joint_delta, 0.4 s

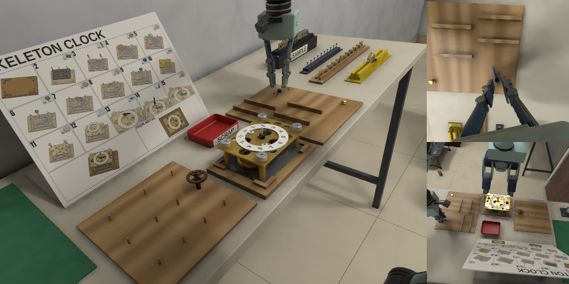R joints 37 58 17 66 -17 59 -126, 586 -300 40, -1 0 -100, 95 30 -1, 22. Torso joints 343. Base. Camera 130 451 396, 60 -60 -53, -75 -65 -11

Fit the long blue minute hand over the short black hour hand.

R499508496513496475504486
